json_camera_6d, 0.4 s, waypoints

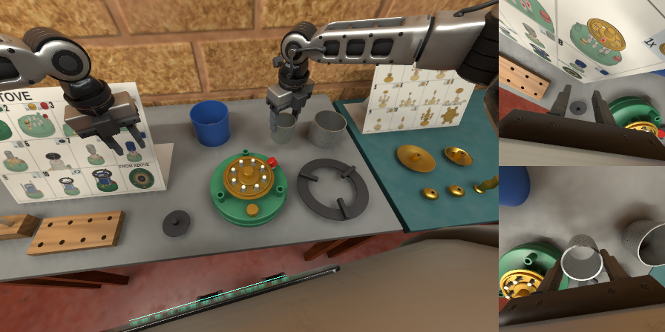R 101 -128 553, 0 56 83, 84 -44 30, 66. L -287 -48 457, -1 56 83, 90 -36 26, 40. Base. Head -14 55. Camera 521, 0 -57 -82
{"right": {"position": [0.101, -0.128, 0.553], "rotation": [-0.535, -0.699, 0.474, 0.845, -0.444, 0.298], "gripper": 0.066}, "left": {"position": [-0.287, -0.048, 0.457], "rotation": [-0.443, -0.743, 0.502, 0.897, -0.362, 0.256], "gripper": 0.040}, "base": [0.000, 0.000, 0.000], "head": [-0.242, 0.967]}

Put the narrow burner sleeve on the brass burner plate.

{"right": {"position": [0.020, -0.065, 0.432], "rotation": [-0.534, -0.696, 0.480, 0.846, -0.441, 0.301], "gripper": 0.058}, "left": {"position": [-0.287, -0.048, 0.457], "rotation": [-0.443, -0.743, 0.502, 0.897, -0.362, 0.256], "gripper": 0.040}, "base": [0.000, 0.000, 0.000], "head": [-0.242, 0.967]}
